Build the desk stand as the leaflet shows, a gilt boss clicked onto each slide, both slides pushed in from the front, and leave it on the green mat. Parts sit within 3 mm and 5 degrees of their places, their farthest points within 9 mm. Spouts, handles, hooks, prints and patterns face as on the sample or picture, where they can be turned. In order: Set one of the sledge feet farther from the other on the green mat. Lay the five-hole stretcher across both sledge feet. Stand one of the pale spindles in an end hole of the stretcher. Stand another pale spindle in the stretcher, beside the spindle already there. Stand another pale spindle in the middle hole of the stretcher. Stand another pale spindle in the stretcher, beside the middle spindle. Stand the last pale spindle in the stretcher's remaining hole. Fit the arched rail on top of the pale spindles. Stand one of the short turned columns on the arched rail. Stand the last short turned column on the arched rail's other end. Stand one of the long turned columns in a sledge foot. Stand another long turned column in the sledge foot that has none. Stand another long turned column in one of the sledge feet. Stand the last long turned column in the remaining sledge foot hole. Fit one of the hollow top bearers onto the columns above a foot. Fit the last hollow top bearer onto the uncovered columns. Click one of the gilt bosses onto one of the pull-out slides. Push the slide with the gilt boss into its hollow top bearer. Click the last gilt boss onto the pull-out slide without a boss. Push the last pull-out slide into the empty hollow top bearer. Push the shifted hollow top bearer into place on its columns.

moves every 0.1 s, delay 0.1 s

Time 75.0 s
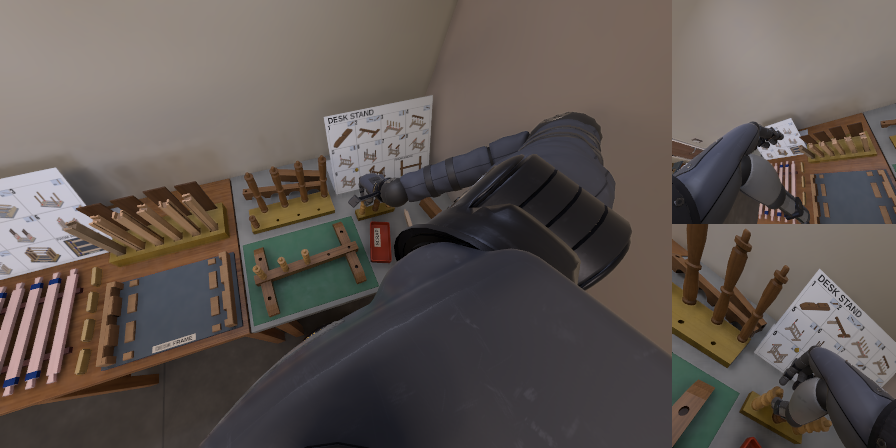C562 R524672367496600509470490595009t514529624i515564625m506543574r490540566l478539559e595576329 L376547293500600500566500425096t515512623i521394624m504394625r487393622l472396602e374537205 E459562

Ri500495500
Rt500503500i500495500
Rt501503500i501495500
Rt501503500i501494500
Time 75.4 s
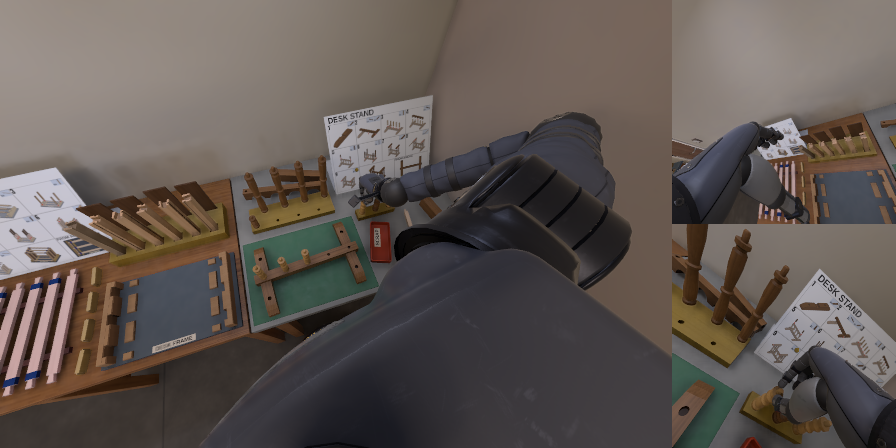C562 R524672367496600509470490595002t515533624i516559626m506543574r490540566l478539559e595576329 L376547293500600500566500425096t515512623i521394624m504394625r487393622l472396602e374537205 E459562

Rt500504500i500497500
Rt500501500i500497499
Rt500505498i501493497m500500499r500500499l501501499
Rt501508497i502490496m500500497r500500497l501500497
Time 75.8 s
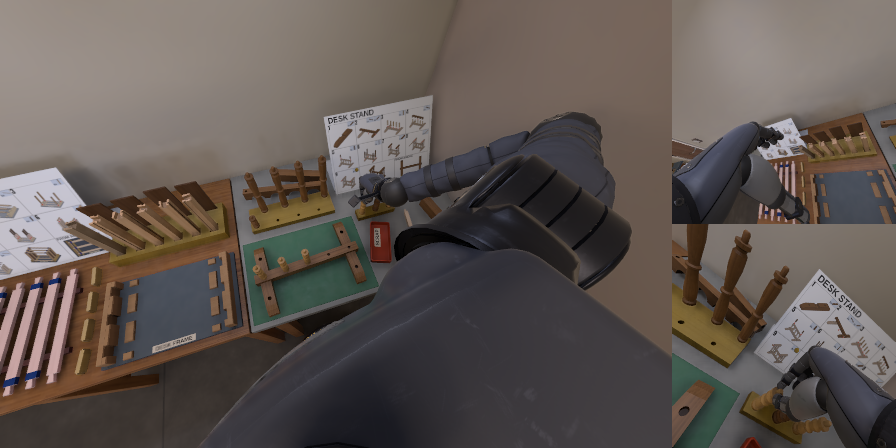C562 R524672367496600509470490595000t515534625i516556626m506543574r490540566l478539559e595576329 L376547293500600500566500425096t515512623i521394624m504394625r487393622l472396602e374537205 E459562

Rt501509497l501500497
Rm500500497r500500497l501500497
Rm500500497r500500497l501500497
Rm500500497r500500497
